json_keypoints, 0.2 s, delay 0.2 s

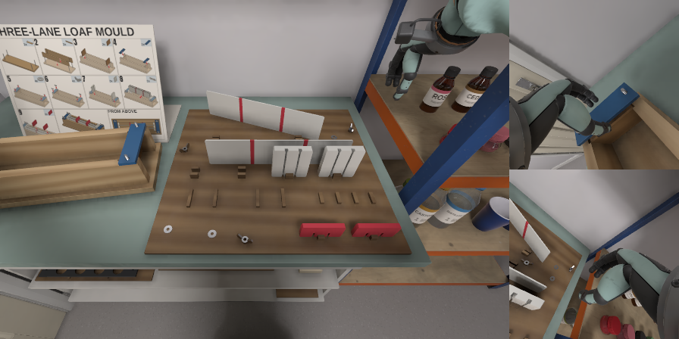R 575 -272 232, 0 0 -100, 98 -18 0, 36, tips 12 15 104, 18 64 105, 3 64 105. L 503 712 112, 3 1 -100, 15 -99 0, 44, tips 12 -11 105, 18 -67 105, 3 -67 106. Base. Head 0 40. Camera 164 1 468, 65 0 -76, 0 -100 0
{"right": {"points": [575.5, -272.3, 352.3, 547.3, -267.5, 232.4, 602.8, -277.4, 232.2], "thumb": [12.5, 14.7, 104.2], "index": [18.3, 63.6, 105.4], "middle": [3.4, 63.8, 105.1]}, "left": {"points": [500.0, 711.3, 232.1, 507.9, 680.6, 112.0, 498.3, 743.6, 112.2], "thumb": [12.4, -11.0, 104.7], "index": [17.6, -67.2, 105.5], "middle": [3.0, -67.3, 105.6]}, "base": [0.0, 0.0, 0.000], "head": [0.000, 0.699]}

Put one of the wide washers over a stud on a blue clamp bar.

{"right": {"points": [575.3, -272.5, 352.3, 547.1, -267.6, 232.4, 602.7, -277.5, 232.2], "thumb": [12.4, 14.8, 104.2], "middle": [3.4, 63.9, 105.1]}, "left": {"points": [500.0, 710.5, 250.3, 507.9, 679.6, 130.2, 498.3, 743.1, 130.4], "thumb": [12.5, -10.9, 104.7], "index": [17.5, -67.2, 105.5], "middle": [3.1, -67.4, 105.6]}, "base": [0.0, -0.1, 0.000], "head": [-0.001, 0.699]}
